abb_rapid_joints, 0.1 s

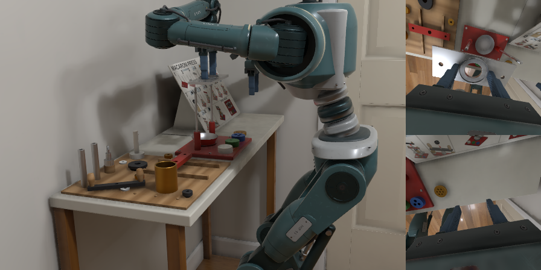R joints 111 96 -112 134 -93 91 -145, 287 -371 151, 0 0 -100, 5 -100 0, 59. L joints 98 11 -79 106 -79 100 -83, 342 -25 261, 0 1 -100, 1 -100 -1, 67. Torso joints 354. Base. Camera -170 1353 455, 35 -90 -26, -93 -36 -3
T_ROB_R: MoveAbsJ [111.1,96.3,-112.1,134.0,-92.7,90.8,-144.7], vmax, fine, tool0;
T_ROB_R: g_MoveTo 58.8;
T_ROB_L: MoveAbsJ [97.7,11.1,-78.9,105.6,-79.0,100.3,-83.2], vmax, fine, tool0;
T_ROB_L: g_MoveTo 66.7;
Set_torso [354.0];
Set_base [0.0,0.0,0.0];

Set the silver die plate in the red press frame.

T_ROB_R: MoveAbsJ [111.2,96.4,-112.1,134.0,-92.6,90.9,-144.7], vmax, fine, tool0;
T_ROB_R: g_MoveTo 59.3;
T_ROB_L: MoveAbsJ [98.0,4.8,-80.1,94.9,-81.1,99.8,-87.8], vmax, fine, tool0;
T_ROB_L: g_MoveTo 56.7;
Set_base [0.0,0.2,0.0];
